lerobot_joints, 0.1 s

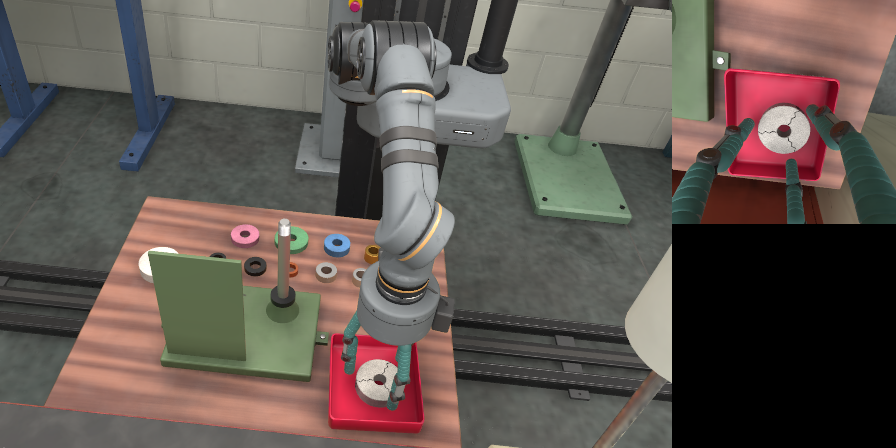R joints 44 -53 58 66 -18 67 -60, 642 -31 762, 0 0 -100, -78 63 1, 79. Torso joints 655. Base. Camera 1136 -118 1499, -74 0 -67, -7 99 8
{"j1.pos": 43.7, "j2.pos": -53.0, "j3.pos": 57.6, "j4.pos": 65.8, "j5.pos": -18.0, "j6.pos": 66.7, "j7.pos": -60.3, "grip.pos": 62, "t1.pos": 654.6, "forward.pos": 0.0, "left.pos": 0.0, "turn_left.pos": 0.0}

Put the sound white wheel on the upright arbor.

{"j1.pos": 45.3, "j2.pos": -54.3, "j3.pos": 52.0, "j4.pos": 69.2, "j5.pos": -18.8, "j6.pos": 69.3, "j7.pos": -61.5, "grip.pos": 62, "t1.pos": 654.7, "forward.pos": 0.0, "left.pos": 0.0, "turn_left.pos": 0.0}
